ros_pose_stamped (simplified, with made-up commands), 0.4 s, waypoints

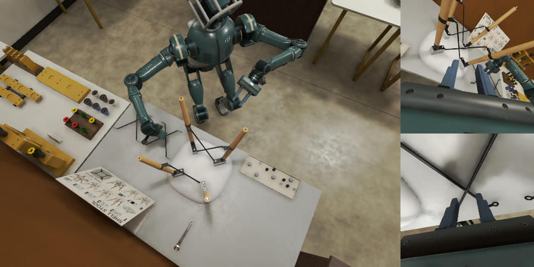R 411 -466 783, -18 21 -96, -75 -66 0, 34. L 504 -34 1054, 46 -80 -37, -67 -59 45, 34. Base. Camera 1018 -348 2003, -40 8 -91, 32 95 -6
right_pose: {position: {x: 0.4110, y: -0.4660, z: 0.7829}, orientation: {x: -0.902, y: 0.407, z: 0.130, w: 0.060}}
right_gripper: {position: 0.0341}
left_pose: {position: {x: 0.5037, y: -0.0342, z: 1.0539}, orientation: {x: 0.798, y: -0.223, z: 0.399, w: 0.393}}
left_gripper: {position: 0.0340}
base: {forward: 0.0000, left: 0.0000, turn_left: 0.000}

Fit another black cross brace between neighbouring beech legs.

right_pose: {position: {x: 0.4038, y: -0.4553, z: 0.7333}, orientation: {x: -0.901, y: 0.411, z: 0.126, w: 0.059}}
left_pose: {position: {x: 0.5037, y: -0.0342, z: 1.0540}, orientation: {x: 0.798, y: -0.223, z: 0.399, w: 0.393}}
